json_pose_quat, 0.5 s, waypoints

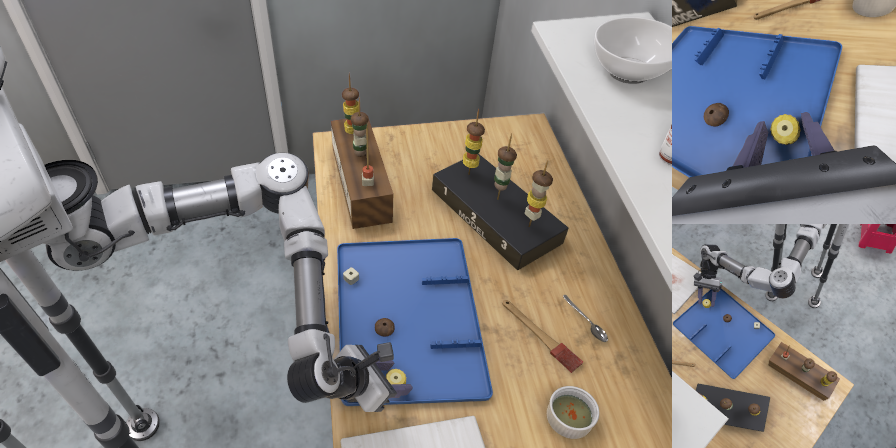R 612 -415 24, 71 -2 -71, -3 -100 0, 48. Base. Camera 277 -837 1044, 33 58 -74, 84 -54 -5
{"arm": {"position": [0.612, -0.415, 0.024], "rotation": [0.007, 0.923, -0.012, 0.383], "gripper": 0.048}, "base": [0.000, 0.000, 0.000]}

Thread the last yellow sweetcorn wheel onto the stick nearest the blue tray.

{"arm": {"gripper": 0.036}}
